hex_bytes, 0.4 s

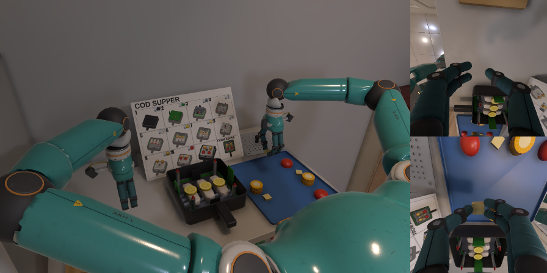R 236 585 877, -1 100 0, 47 0 -88, 19, tips 0 -19 145, 12 17 146, -12 17 146. L -208 548 578, 1 100 0, -40 0 92, 24, tips 0 20 145, 12 -20 147, -12 -20 146. Base. Camera 712, 0 52 86, 100 0 0

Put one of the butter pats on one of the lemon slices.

35F7CD7E080380482CF86800800800800800800800800800800800800800800800D00800800800800800800800800800800800800
